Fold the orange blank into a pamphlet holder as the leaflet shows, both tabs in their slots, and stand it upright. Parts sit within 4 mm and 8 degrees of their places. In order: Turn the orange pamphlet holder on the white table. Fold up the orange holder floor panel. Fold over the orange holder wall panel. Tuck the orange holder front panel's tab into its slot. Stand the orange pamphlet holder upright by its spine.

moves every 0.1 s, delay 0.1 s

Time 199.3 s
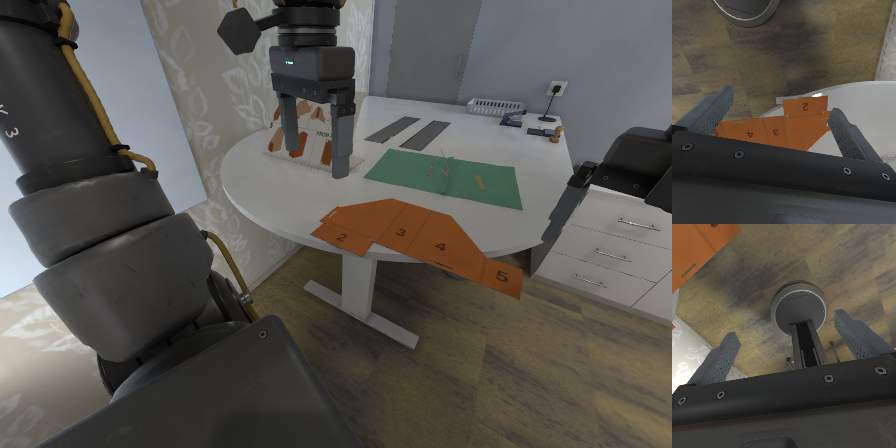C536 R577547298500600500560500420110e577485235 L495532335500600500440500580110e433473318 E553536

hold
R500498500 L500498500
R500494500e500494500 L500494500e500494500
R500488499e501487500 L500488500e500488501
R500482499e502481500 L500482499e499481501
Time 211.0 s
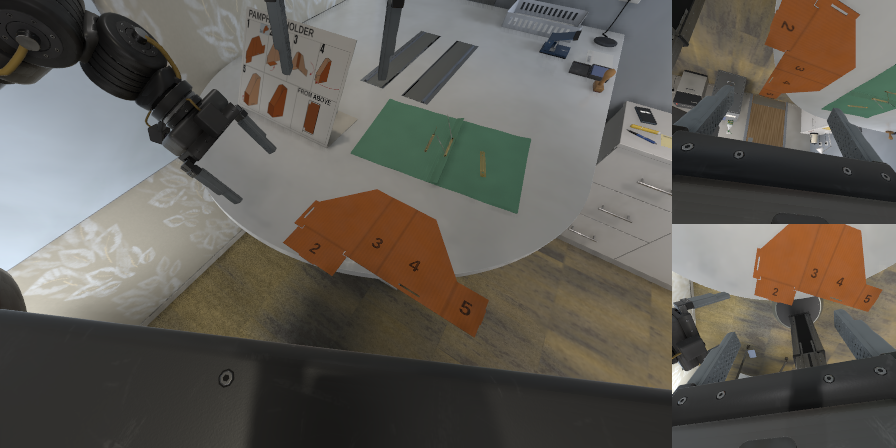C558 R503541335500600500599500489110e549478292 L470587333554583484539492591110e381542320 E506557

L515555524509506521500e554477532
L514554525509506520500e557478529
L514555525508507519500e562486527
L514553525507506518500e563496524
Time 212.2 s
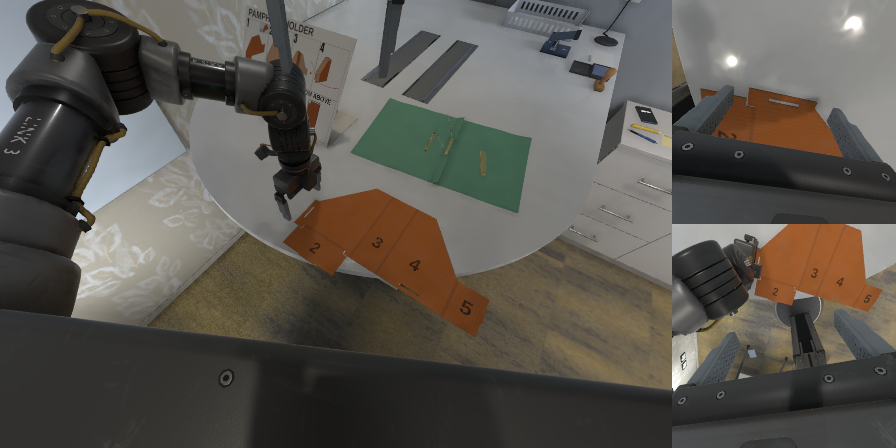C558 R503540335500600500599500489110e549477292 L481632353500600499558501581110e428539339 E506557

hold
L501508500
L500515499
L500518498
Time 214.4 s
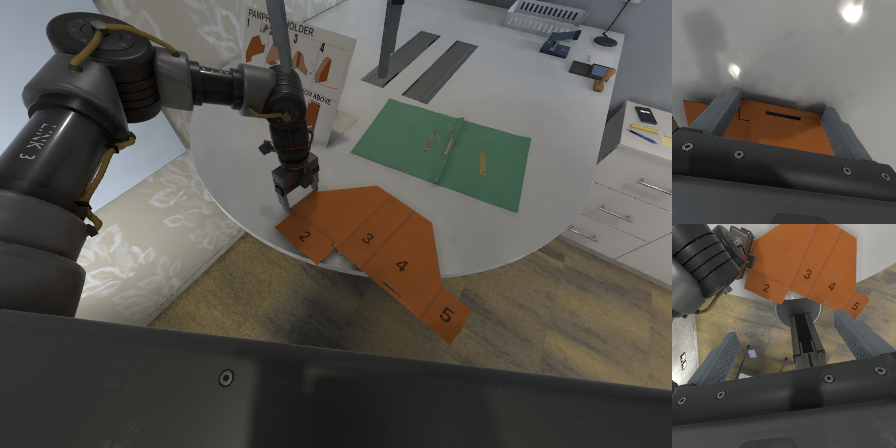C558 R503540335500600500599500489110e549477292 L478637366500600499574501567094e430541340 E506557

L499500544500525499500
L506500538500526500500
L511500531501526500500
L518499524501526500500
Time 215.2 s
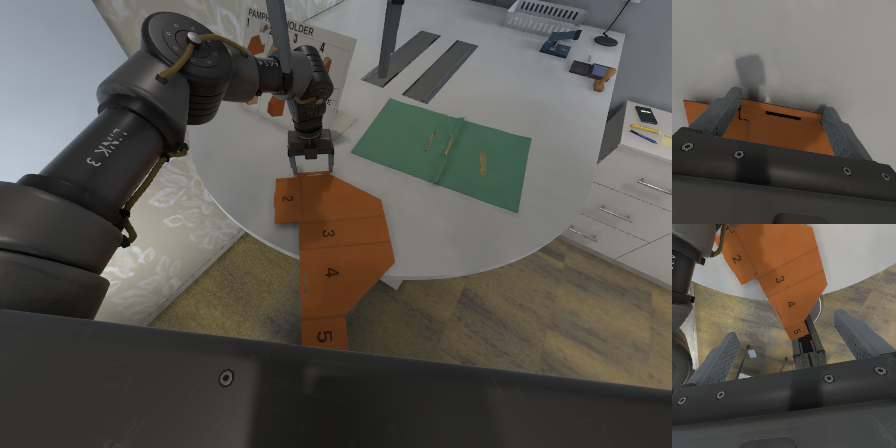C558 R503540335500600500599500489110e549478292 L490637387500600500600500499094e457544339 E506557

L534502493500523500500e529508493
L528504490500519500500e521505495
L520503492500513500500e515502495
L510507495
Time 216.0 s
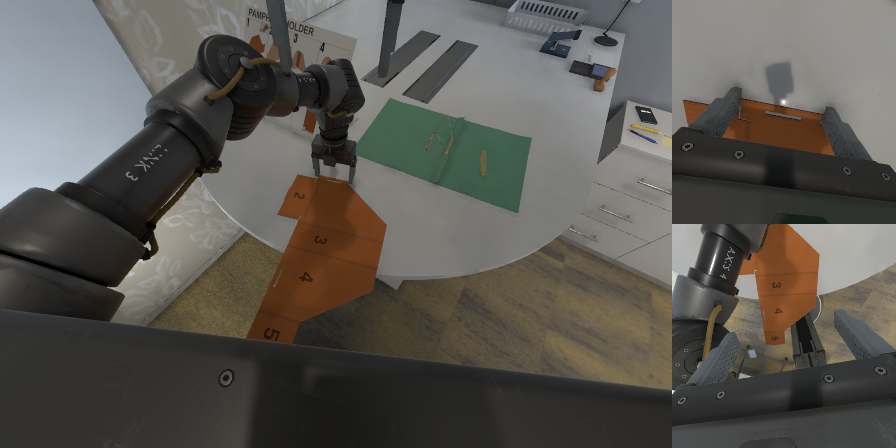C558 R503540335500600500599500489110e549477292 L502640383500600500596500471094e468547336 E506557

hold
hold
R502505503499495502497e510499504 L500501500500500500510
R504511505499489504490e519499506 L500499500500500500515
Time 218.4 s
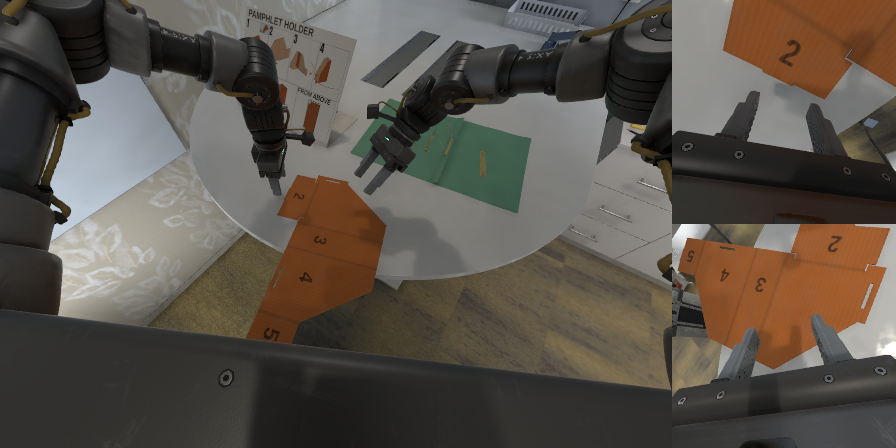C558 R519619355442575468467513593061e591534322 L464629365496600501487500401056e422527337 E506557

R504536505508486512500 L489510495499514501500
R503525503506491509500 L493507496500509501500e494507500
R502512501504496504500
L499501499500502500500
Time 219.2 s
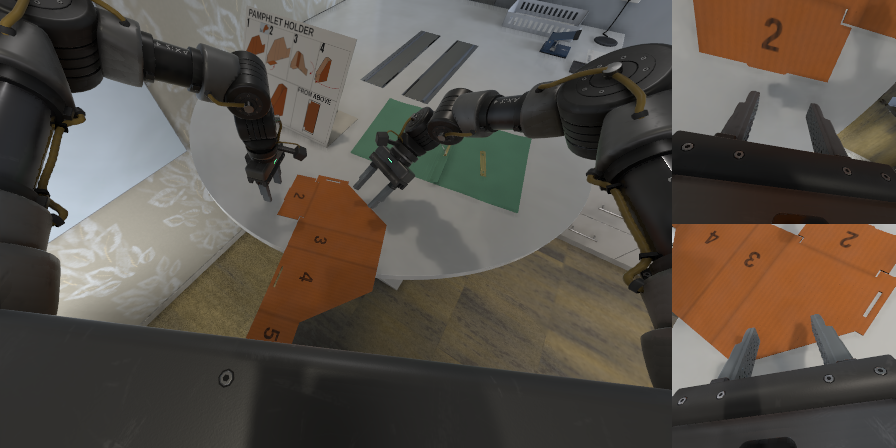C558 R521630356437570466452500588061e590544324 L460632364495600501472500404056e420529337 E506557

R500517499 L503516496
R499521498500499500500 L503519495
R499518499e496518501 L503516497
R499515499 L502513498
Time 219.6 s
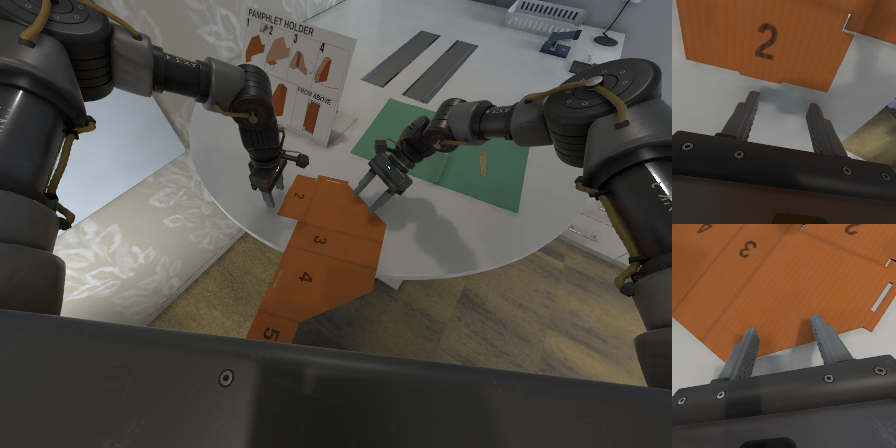C558 R520637356438570465451500587061e588550324 L462638362495600501473499404056e421533338 E506557

R500512499 L502509499
R501511499500500500500 L503505498
R501514499 L505503498
R501515500 L507503499
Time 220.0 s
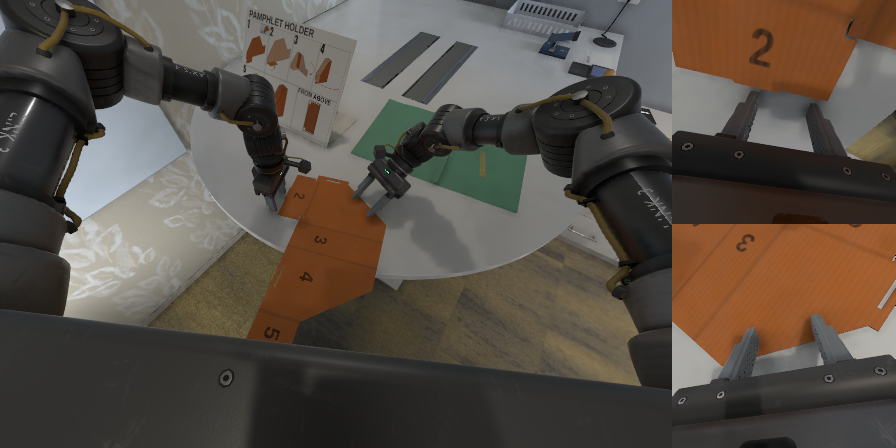C558 R521639357437569465451500587061e588554325 L463641362495600501473500404056e422536339 E506557

L508503500
hold
hold
hold
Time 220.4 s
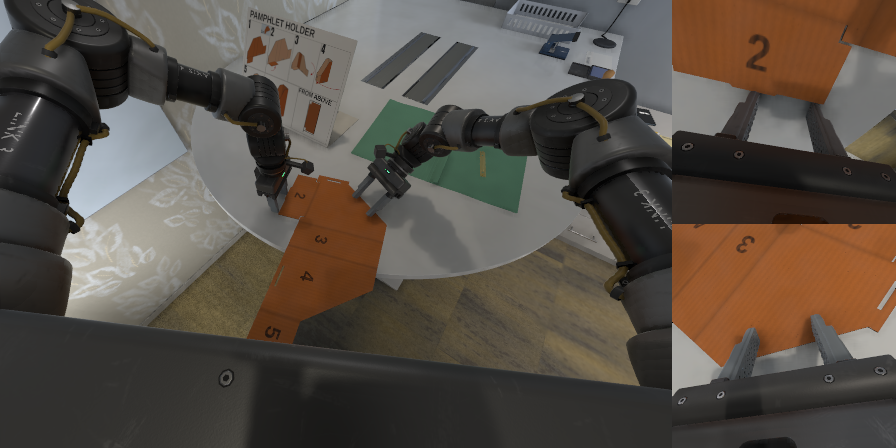C558 R521639357437569465451500587061e587554325 L464640362494600501473500404056e424536340 E506557

L505501502500500498500
L505499502502500496500
L505498502504500494500
L505497502505500493500
L506497502504499494500
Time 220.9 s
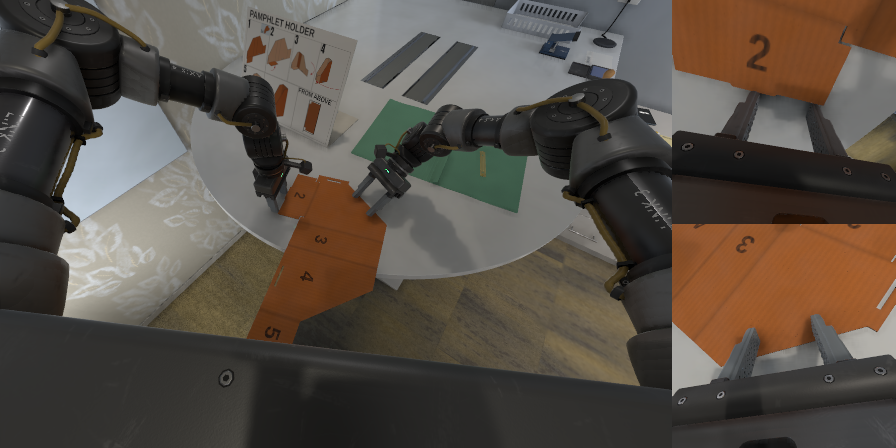C558 R521638357436569465451500587061e588554325 L464640362499600505474505404056e419535338 E506557

L506498501502498495500
R502515499 L505498501500496496500
L504497502498496495500
L506495501493497495500
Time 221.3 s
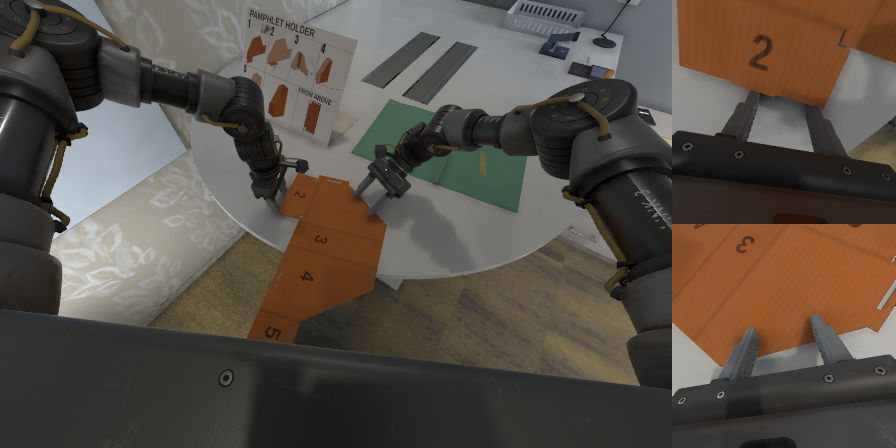C558 R521638357436569465451500587061e588554325 L464639361504600508478509403056e414535337 E506557

L508491501490498496500
L512486500492499498500
L516481499
L524478497
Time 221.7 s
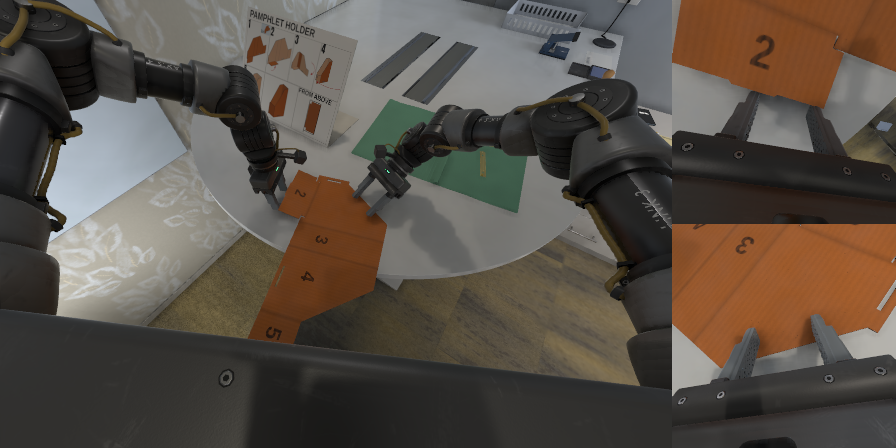C558 R521638357436569465451500587061e588554325 L466635361507600499480500402056e416533337 E506557

L531478495499500498500
L539483494499505496500
L541488494499509495500
L540497493498507493500
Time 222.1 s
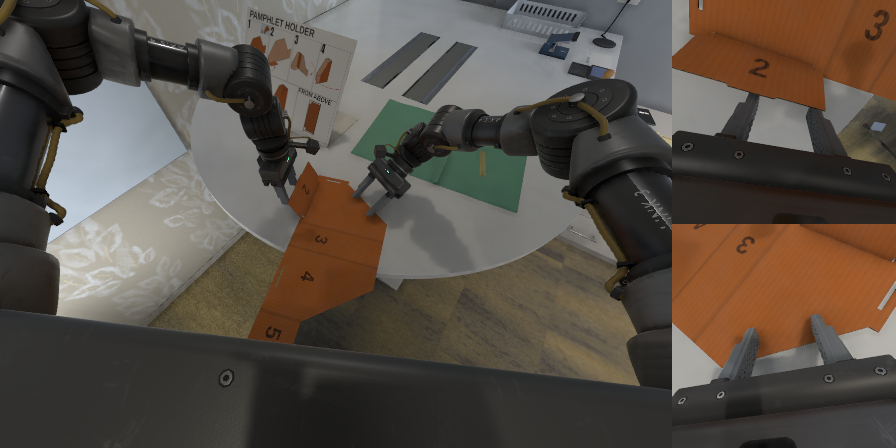C558 R520638357436569465451500587061e587554325 L477626358510599497476500403056e421529338 E506557

L538506492497503492500
L533517493497500491500
L529524495497500491500
L521527497497500492500
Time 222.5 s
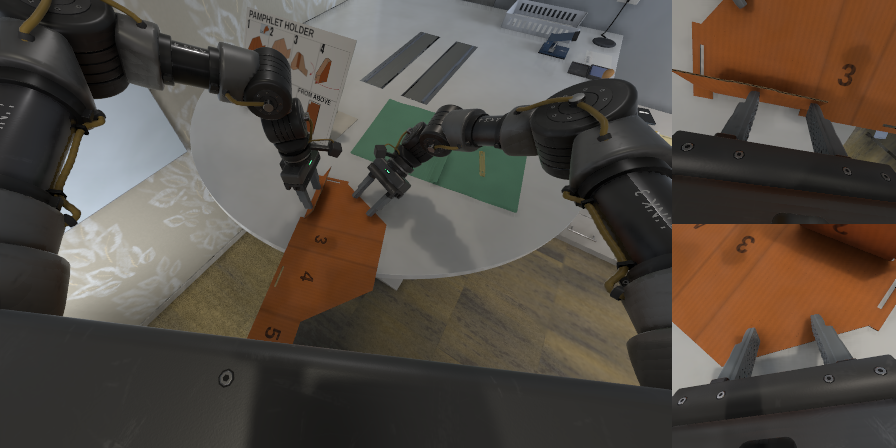C558 R520638357436569465451500587061e587554325 L492629354521598494472500404056e425536340 E506557

L513526499498500494500
L506519501499500496500e498512501
L502511502
L501505502
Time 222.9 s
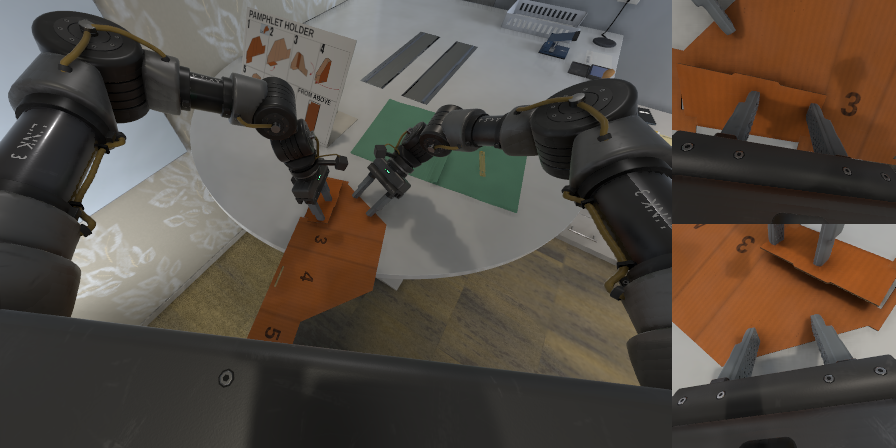C558 R520638357436569465451500587061e587554325 L496638352528596491471500404056e425542340 E506557

hold
hold
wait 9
L500498503
L499492503
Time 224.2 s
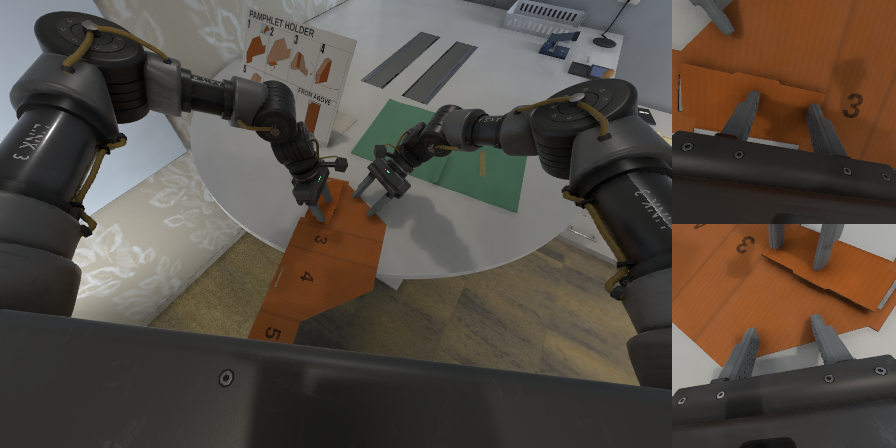C558 R520638357436569465451500587061e587554325 L496638352528596492471500404056e425542340 E506557

L493481505
L486473507
L475473511
L469481512
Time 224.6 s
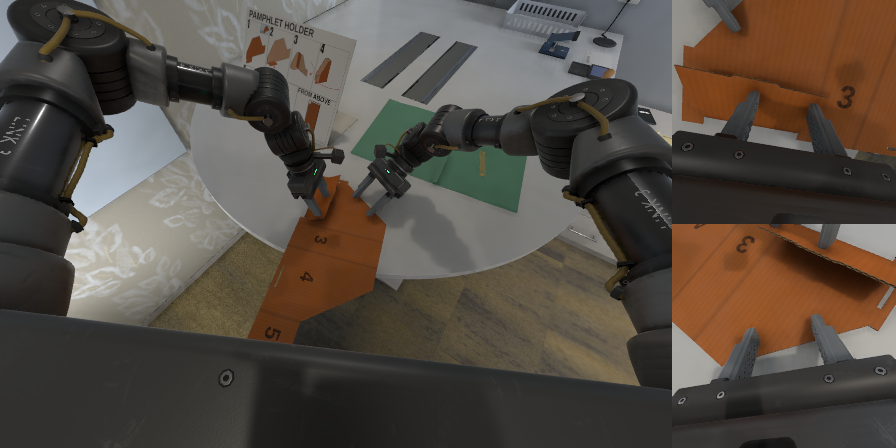C558 R520638357436568465451500587061e587554325 L492629353528596492471500404056e419535339 E506557

L469491512
L474498511
L479501510
L484501508
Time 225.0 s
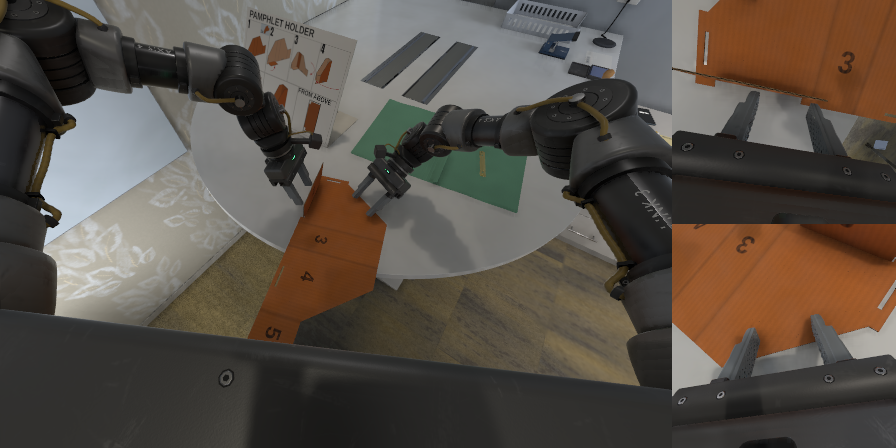C558 R520638357436569465451500587061e587554325 L481625357528596492471500404056e411533336 E506557

L491501506
hold
hold
hold
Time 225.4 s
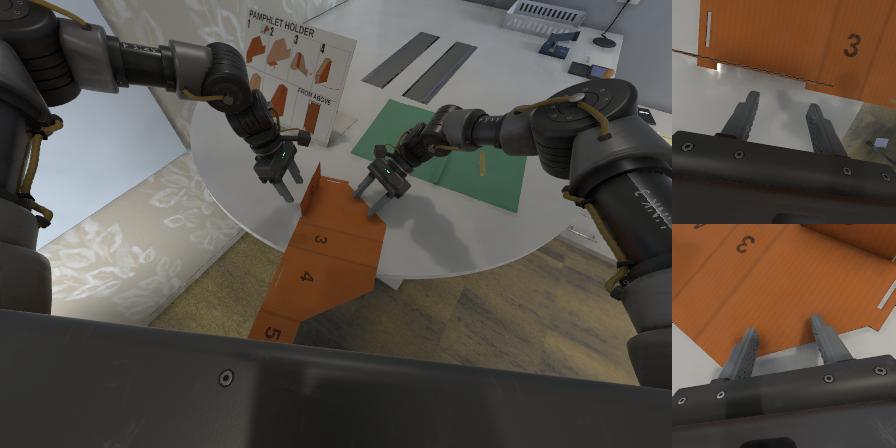C558 R520638357436569465451500587061e587554325 L477625358528596491471500404056e409532336 E506557

hold
hold
L501502503
L501503505
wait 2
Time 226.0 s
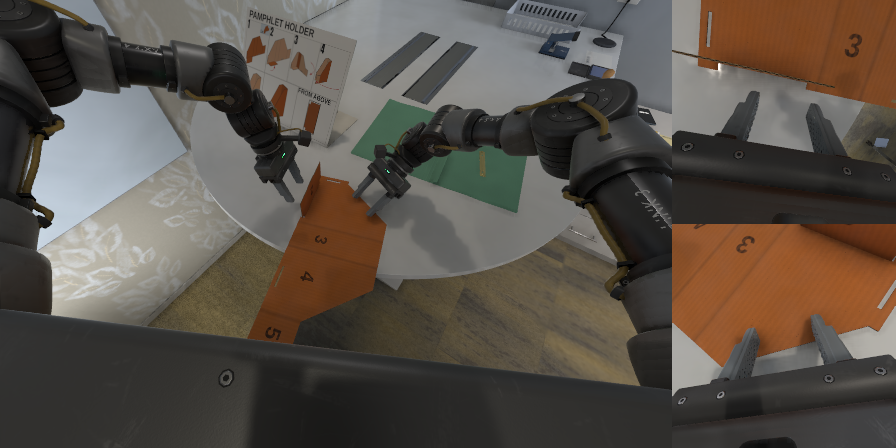C558 R520638357436569465451500587061e587554325 L477625359528596491471500404056e410533336 E506557

L501502503
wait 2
L495500493499501497491
L488500481498501493476
L480499468496502489500
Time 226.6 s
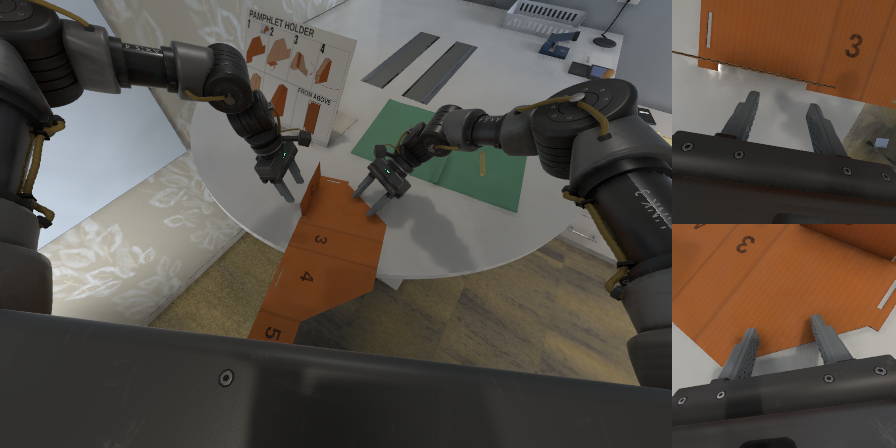C558 R520638357436568464451500587061e587554325 L476625356530595491471500404043e403534334 E506557

L475499460495502487480
L472499455494503486500e440513467
L473501452494503485492e443516462
L477506451494504484500e449520460
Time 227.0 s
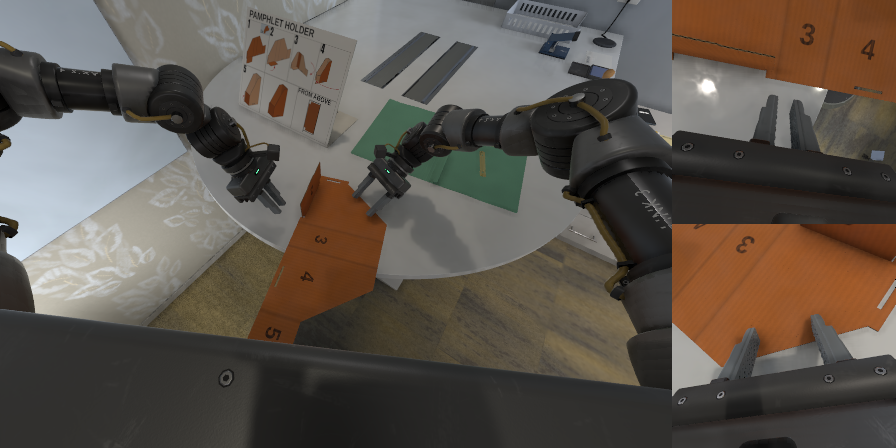C558 R521638357436569465451500587061e588554325 L466624339546587484468500405010e381539321 E506557

L481512451493506484497e457524463
L482517451492507484500e465524466
L484520452492507485495
L493525454494506487500
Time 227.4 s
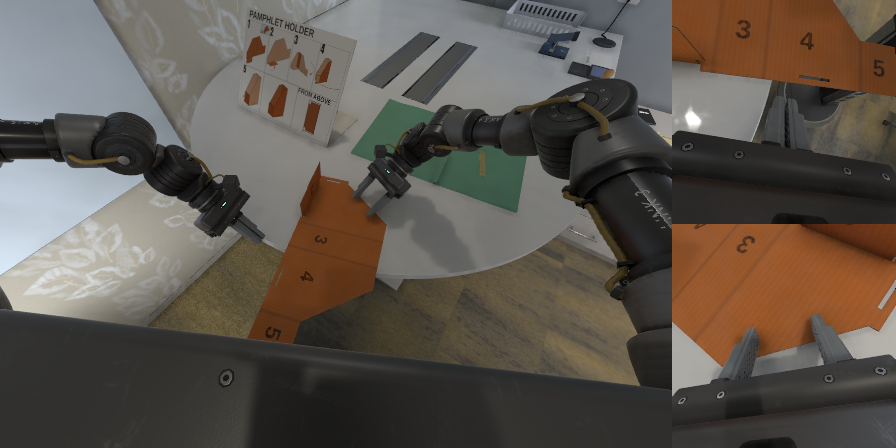C558 R520638357436569465451500587061e587554325 L458629318562573473460499408000e366548307 E506557

L505530460496504491500
L516533468497502495500
L523532477
L524528484
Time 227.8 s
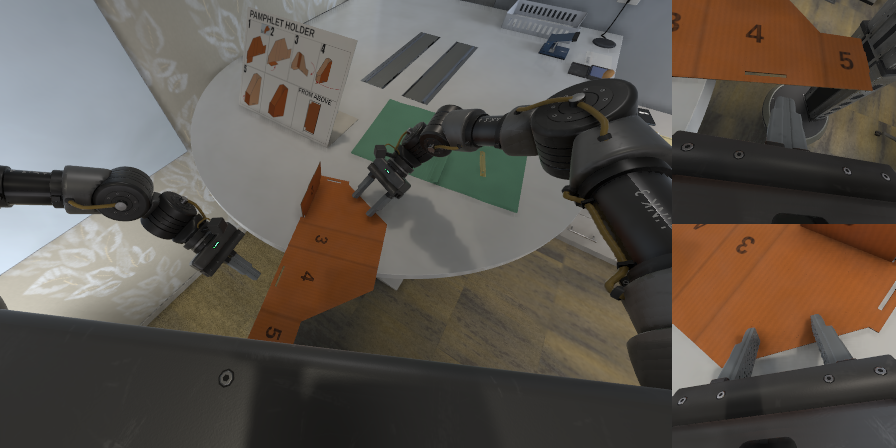C558 R520638357436569465451500587061e588554325 L460641302569564466456500410000e367559307 E506557

L522523489
L519517492
L517509494
L512488497e504495506
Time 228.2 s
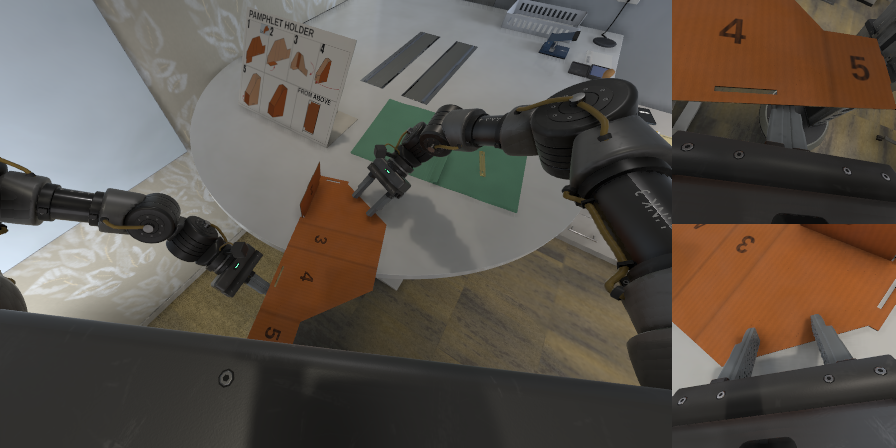C558 R520638357436569465451500587061e587554325 L469649296569564466456500410000e372567311 E506557

L507466501e497479502
L504451506
L504445509
L505445514
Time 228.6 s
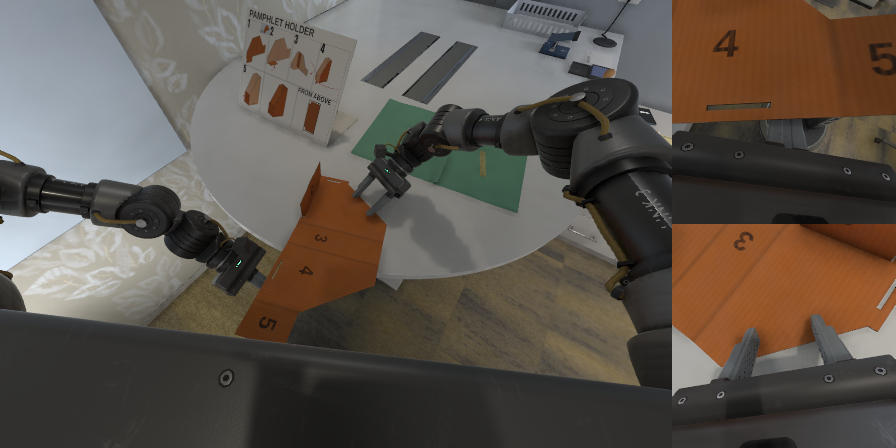C558 R520638357436569465451500587061e587554325 L471635296569564466456500410000e369556310 E506557

L506446520
L508449526e501467503
L510452530499500499500e505469504
L511456536e508471507
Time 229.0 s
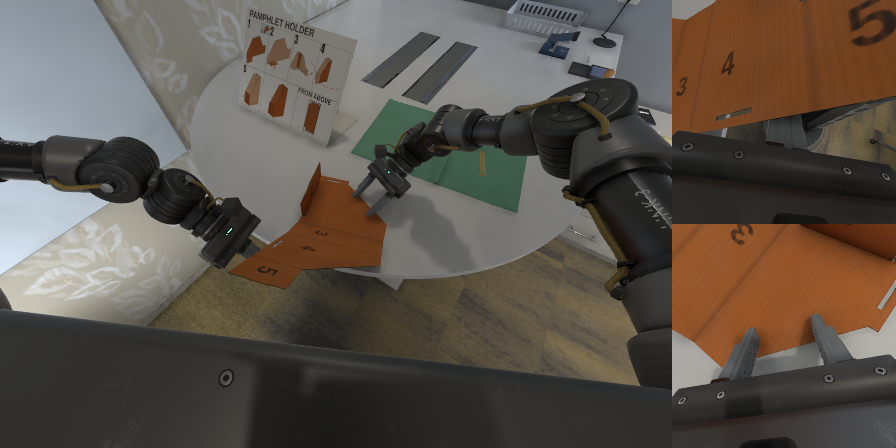C558 R520638357436569465451500587061e587554325 L473613304569564466456500410000e369543311 E506557

L513459542500499499500
L514465546500498500500
L514470548499497500500
L515476552
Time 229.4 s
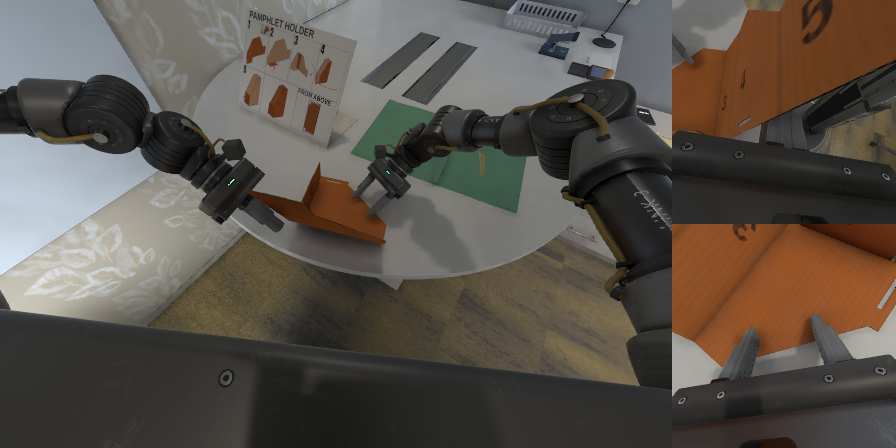C558 R520639357436569465451500587061e587554325 L478597319570564467458500409000e375535315 E506557

L517482555500498499500
L517490557500497499500e528491520
L517496558500497500500
L517505558500496500500
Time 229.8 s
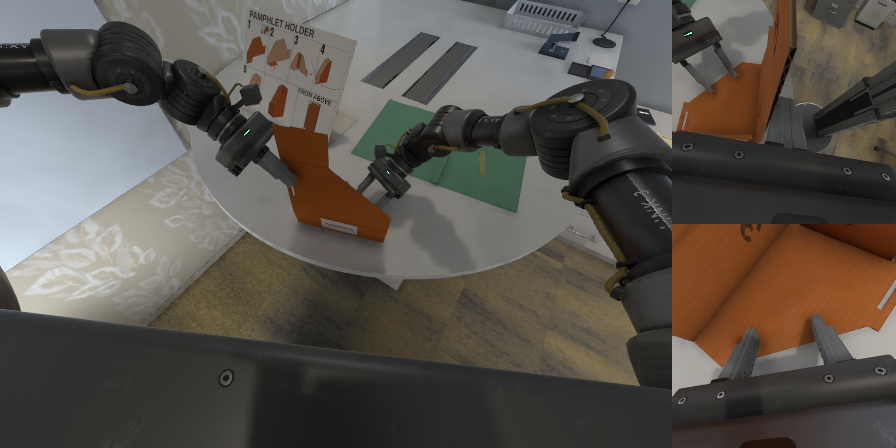C558 R520639357436569465451500587061e587554325 L484590340571563469461500408000e385531323 E506557

L517514557500496500500
L515523553500495499500
L513529548500495499500
L511535540500495499500
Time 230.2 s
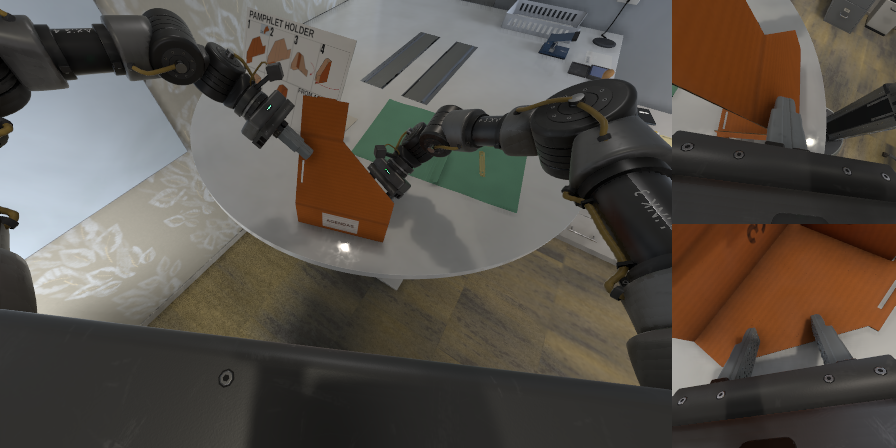C558 R520639357436569465451500587061e587554325 L490595361573562473465499406000e398536332 E506557

L509537533500496500500
L507536525500496500500
L505533519500497500500
L503527512
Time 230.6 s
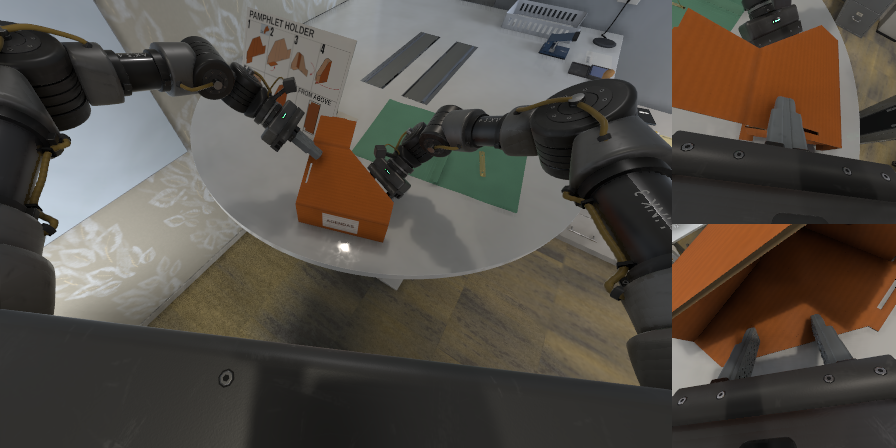C558 R520639357436569465451500587061e587554325 L494609372575562476470499405000e407545336 E506557

L502521508500499500500
L501517505
L500515504500499500500
L500512503
